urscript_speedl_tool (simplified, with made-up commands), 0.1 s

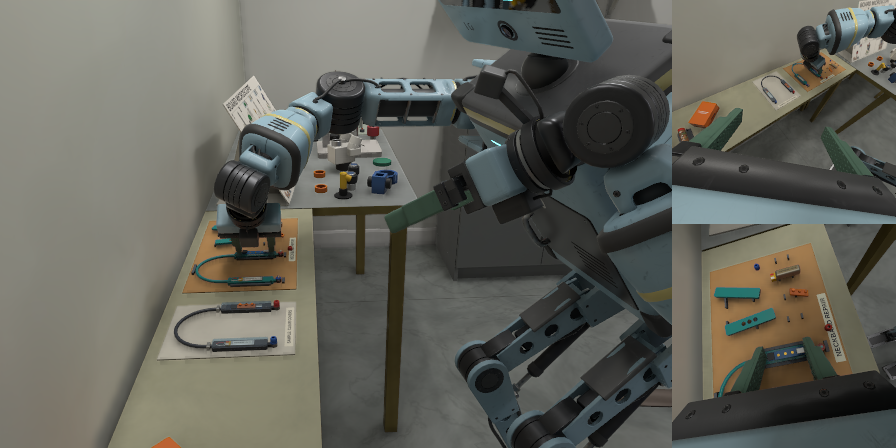R -162 480 975, -3 81 59, 100 0 5, 52. L 102 235 565, -64 59 50, 66 10 74, 110. Base. Camera 504, 0 41 91, 100 1 0

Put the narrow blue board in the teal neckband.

right: speedl(in_tool([-0.006, 0.000, 0.007, 0.00, 0.00, 0.00]), a=5)
right: rq_move(158)
left: speedl(in_tool([0.000, 0.000, 0.000, 0.00, 0.00, 0.00]), a=5)
left: rq_move(0)
set_base([0.000, 0.000, 0.00])
